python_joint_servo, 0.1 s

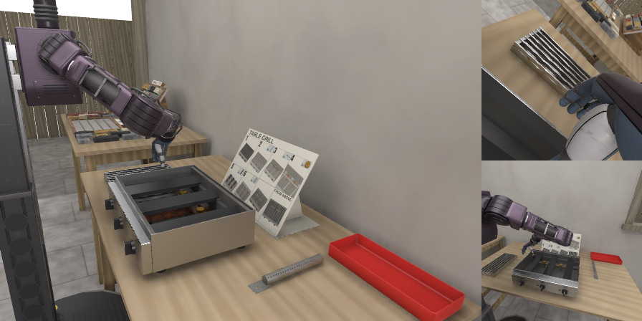R joints 45 54 -76 116 80 -49 -40, 349 -89 146, 0 1 -100, -1 100 1, 70, tips 12 -2 104, 17 81 106, 3 80 105, -11 81 103, -23 82 89. Torso joints 814. Base. Camera 3 -1243 537, 49 81 -31, 86 -51 3
arm.servo_j([0.793, 0.947, -1.331, 2.020, 1.403, -0.862, -0.695])
arm.gripper.move(0.070)
arm.move_thumb(0.012, -0.002, 0.104)
arm.move_index(0.017, 0.081, 0.106)
arm.move_middle(0.003, 0.080, 0.105)
arm.move_ring(-0.011, 0.081, 0.103)
arm.move_little(-0.023, 0.082, 0.089)
torso.move(0.814)
base.move(0.000, 0.000, 0.000)

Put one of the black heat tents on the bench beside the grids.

arm.servo_j([0.766, 1.067, -1.306, 1.999, 1.526, -0.841, -0.859])
arm.move_thumb(0.013, -0.002, 0.104)
arm.move_index(0.017, 0.081, 0.105)
arm.move_middle(0.003, 0.081, 0.105)
